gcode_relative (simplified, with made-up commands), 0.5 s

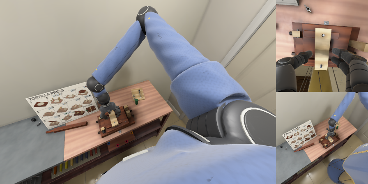R 536 -32 1001, 0 -2 -100, -8 -100 2, 60, tips 0 -42 176, 15 41 178, -15 40 178. Base. Head -30 49. Camera 126 -43 1704, 57 -33 -75, -50 -87 0

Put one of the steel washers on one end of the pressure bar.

G91 G1 X0.3 Y-0.2 Z10.3 A0.0 B0.0 C0.0 S60.4
